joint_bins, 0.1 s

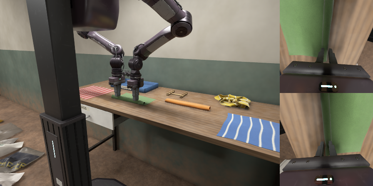R joints 58 25 -108 95 -60 -31 66, 321 -72 886, 0 0 -100, 100 1 0, 16. L joints 59 26 -109 95 -59 -31 66, 321 75 886, 0 0 -100, -100 -1 0, 15. Torso joints 945. Base. Camera -459 -627 1202, 80 54 -28, 56 -83 0

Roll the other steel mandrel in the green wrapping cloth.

128 128 129 126 128 129 127 36 129 128 129 126 128 129 127 34 128 128 128 128
